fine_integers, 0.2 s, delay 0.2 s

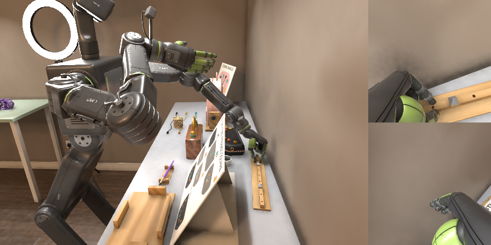R 412 -20 508, 45 89 -2, 82 -43 -38, 96, tips 15 -12 123, 21 106 124, 4 106 125, -13 107 122, -28 104 102. L 648 126 24, -2 -39 -92, -100 -4 4, 1, tips 16 -34 124, 18 -55 126, 6 -45 63, -10 -43 56, -22 -42 51. Base. Camera 476 -870 577, -14 93 -35, 99 13 -5
41189,-2029,50824,-16339,-6036,-12602,9600,1494,-1203,12306,2112,10565,12424,394,10633,12532,-1255,10668,12163,-2816,10436,10223,64808,12600,2446,20316,-19427,3706,105,1582,-3405,12390,1821,-5527,12565,630,-4494,6305,-998,-4348,5573,-2194,-4215,5090,0,0,0

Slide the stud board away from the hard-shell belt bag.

41190,-2104,50840,-16336,-6035,-12604,9600,1492,-1200,12307,2112,10562,12425,393,10631,12533,-1256,10666,12164,-2816,10434,10224,64506,8832,2465,21103,-18484,3938,0,2046,-5333,11696,2006,-3477,11654,629,-4449,6302,-1027,-4289,5589,-2158,-4219,5104,-1,-2,-2
